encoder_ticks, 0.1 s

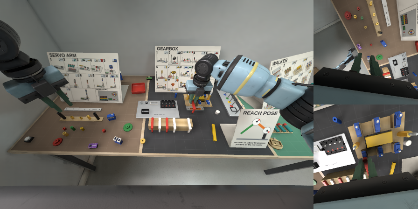R joints 108 33 -83 83 82 -91 -130, 581 -198 887, 1 0 -100, -2 -100 0, 13. L joints 118 66 -73 117 99 -105 -75, 431 327 1026, 0 -1 -100, 80 -60 1, 24. Torso joints 403. Base. Head 0 49. Camera 193 0 1305, 66 0 -76, 0 -100 0
3279,2426,1104,2991,2980,1013,574,13,3389,2796,1219,3377,3171,850,1197,24,403,0,0,2048,2047,2606

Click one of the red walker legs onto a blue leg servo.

3275,2426,1103,2991,2977,1016,573,6,3388,2796,1219,3377,3171,850,1197,24,403,0,0,2048,2047,2606
